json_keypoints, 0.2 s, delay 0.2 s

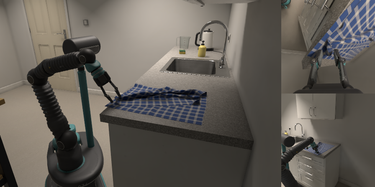R 316 246 944, 38 41 -83, 2 89 45, 34. Camera 1159 -19 1333, -83 40 -39, 44 90 -1
{"arm": {"points": [270.8, 196.5, 1043.5, 315.2, 221.7, 931.6, 316.5, 270.1, 956.1]}}

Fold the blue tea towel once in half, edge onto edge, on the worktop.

{"arm": {"points": [269.2, 195.0, 1047.5, 313.6, 219.8, 935.3, 314.9, 268.9, 960.3]}}
